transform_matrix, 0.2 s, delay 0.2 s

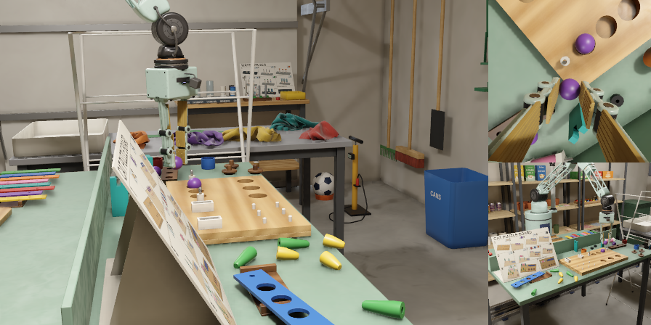R 891 137 96, 0 2 -100, -73 -68 -1, 36. Base. Camera 782 -1412 396, 18 96 -20, 98 -19 -2
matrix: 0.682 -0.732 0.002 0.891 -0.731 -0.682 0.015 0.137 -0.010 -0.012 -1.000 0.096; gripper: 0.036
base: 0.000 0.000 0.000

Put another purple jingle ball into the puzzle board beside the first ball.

matrix: 0.509 -0.861 0.001 0.896 -0.861 -0.509 -0.002 0.036 0.002 0.000 -1.000 0.093; gripper: 0.026
